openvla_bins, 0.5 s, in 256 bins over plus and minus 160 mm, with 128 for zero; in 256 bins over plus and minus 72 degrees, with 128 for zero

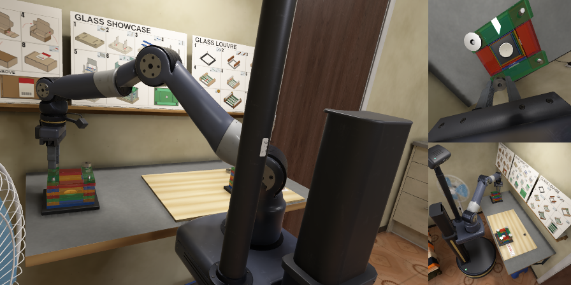R -489 62 883, -14 96 26, 26 29 -92, 28. Base. Camera 463, 14 -96 -26

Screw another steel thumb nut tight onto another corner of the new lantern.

127 128 128 113 229 155 40 128 128 128
